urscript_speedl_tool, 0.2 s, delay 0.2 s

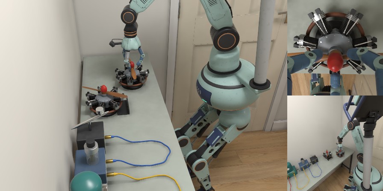R -61 699 1291, 1 100 0, 35 0 94, 47, tips 0 -32 146, 28 15 147, -27 16 146. Base. Camera 1618, 0 57 82, 100 0 0

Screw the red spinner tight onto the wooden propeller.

speedl(in_tool([-0.001, 0.000, -0.065, 0.00, 0.00, 0.00]), a=5)
rq_move(166)
set_thumb([0.000, 0.000, 0.000])
set_index([0.000, 0.000, 0.000])
set_middle([0.000, 0.000, 0.000])
set_base([0.000, 0.000, 0.00])
